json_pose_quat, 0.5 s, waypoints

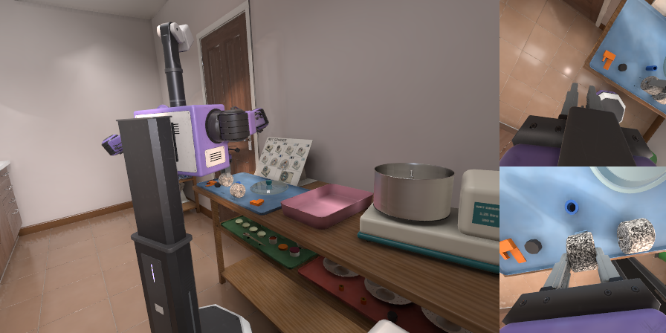R 461 135 113, 0 0 -100, -36 -93 0, 48. L 428 462 293, 34 0 -94, 0 -100 0, 20. Base. Camera -638 -767 463, 81 54 -22, 54 -84 -7
{"right": {"position": [0.461, 0.135, 0.113], "rotation": [0.002, 0.983, -0.186, 0.000], "gripper": 0.048}, "left": {"position": [0.428, 0.462, 0.293], "rotation": [0.002, 0.985, -0.002, 0.174], "gripper": 0.020}, "base": [0.000, 0.000, 0.000]}

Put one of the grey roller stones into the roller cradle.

{"right": {"position": [0.441, 0.020, 0.200], "rotation": [0.003, 0.983, -0.181, -0.002], "gripper": 0.038}, "left": {"position": [0.427, 0.461, 0.294], "rotation": [-0.001, 0.985, -0.002, 0.172]}, "base": [0.000, 0.000, -0.001]}
